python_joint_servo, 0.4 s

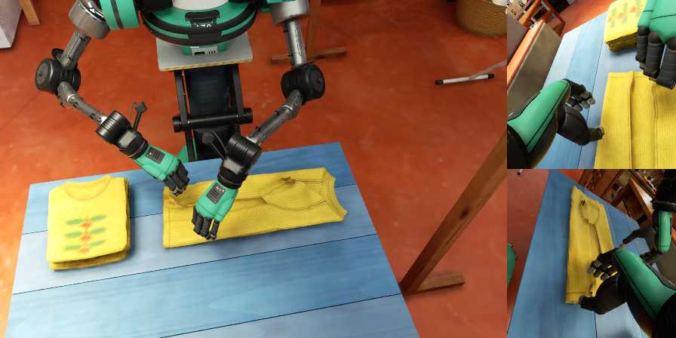R joints 16 44 -21 118 65 -71 -29, 412 -143 68, 0 2 -100, 44 90 2, 45, tips 15 17 125, 21 76 125, 4 76 126, -13 77 122, -28 79 110. L joints 51 9 -45 77 44 -70 -13, 559 -48 80, -2 3 -100, -58 82 3, 45, tips 15 -17 124, 21 -77 126, 4 -76 126, -13 -77 122, -28 -79 109. Torso joints 253. Base. Camera 1113 -51 988, -60 11 -79, 18 98 1
right.servo_j([0.271, 0.774, -0.374, 2.067, 1.132, -1.233, -0.513])
right.gripper.move(0.045)
right.move_thumb(0.015, 0.017, 0.125)
right.move_index(0.021, 0.076, 0.125)
right.move_middle(0.004, 0.076, 0.126)
right.move_ring(-0.013, 0.077, 0.122)
right.move_little(-0.028, 0.079, 0.110)
left.servo_j([0.896, 0.154, -0.790, 1.348, 0.771, -1.227, -0.222])
left.gripper.move(0.045)
left.move_thumb(0.015, -0.017, 0.124)
left.move_index(0.021, -0.077, 0.126)
left.move_middle(0.004, -0.076, 0.126)
left.move_ring(-0.013, -0.077, 0.122)
left.move_little(-0.028, -0.079, 0.109)
torso.move(0.253)
base.move(0.000, 0.000, 0.000)

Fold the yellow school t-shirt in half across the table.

right.servo_j([0.301, 0.762, -0.406, 2.009, 1.219, -1.251, -0.676])
right.move_little(-0.028, 0.079, 0.109)
left.servo_j([0.946, 0.015, -0.825, 1.149, 0.869, -1.145, -0.451])
left.move_middle(0.004, -0.076, 0.125)
